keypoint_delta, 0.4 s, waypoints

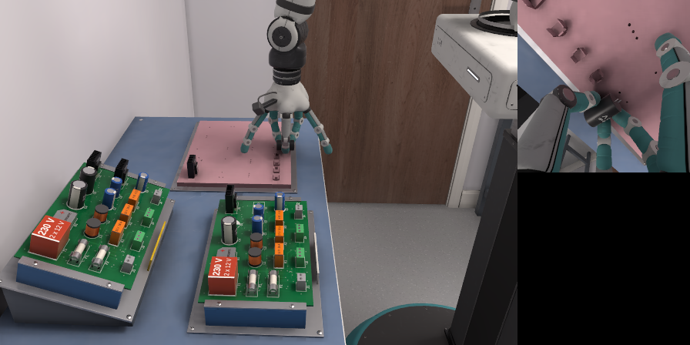R 56 497 974, 0 100 0, 5 0 100, 23, tips 0 -21 147, 91 -30 144, 11 15 147, -11 16 147, -95 -31 143. Base. Camera 516, -1 51 86, 100 1 0

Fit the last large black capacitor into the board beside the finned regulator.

R519499476500501515498501486t500509496i498501501m497494497r502494497l502501502 B500500500
